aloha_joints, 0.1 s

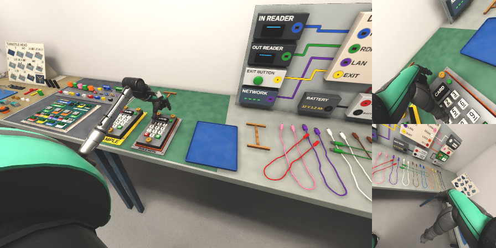R joints 118 106 -67 134 -89 103 -137, 291 -397 362, -1 1 -100, 94 -34 -1, 96, tips 15 -12 123, 21 106 124, 4 106 125, -13 107 122, -28 104 102. L joints 21 43 8 87 46 -74 -8, 532 476 70, 0 0 -100, -100 0 0, 79, tips 17 19 121, 15 -107 123, 6 -44 74, -10 -40 66, -21 -39 59. Torso joints 321. Base. Camera 99 48 505, 63 43 -64, 54 -84 -3
[0.359, 0.755, 0.146, 1.520, 0.797, -1.294, -0.143, 0.82, 0.017, 0.019, 0.121, 0.015, -0.107, 0.123, 0.006, -0.044, 0.074, -0.010, -0.040, 0.066, -0.021, -0.039, 0.059, 2.057, 1.854, -1.172, 2.335, -1.552, 1.797, -2.389, 1.00, 0.015, -0.012, 0.123, 0.021, 0.106, 0.124, 0.004, 0.106, 0.125, -0.013, 0.107, 0.122, -0.028, 0.104, 0.102, 0.321, 0.000, 0.000, 0.000]

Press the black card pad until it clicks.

[0.399, 0.799, 0.166, 1.575, 0.828, -1.392, -0.109, 0.82, 0.016, 0.017, 0.121, 0.015, -0.106, 0.124, 0.006, -0.044, 0.074, -0.010, -0.040, 0.066, -0.021, -0.039, 0.059, 2.054, 1.850, -1.176, 2.332, -1.557, 1.793, -2.387, 1.00, 0.015, -0.012, 0.123, 0.021, 0.106, 0.124, 0.004, 0.106, 0.125, -0.013, 0.107, 0.122, -0.028, 0.104, 0.102, 0.322, -0.001, 0.000, 0.000]
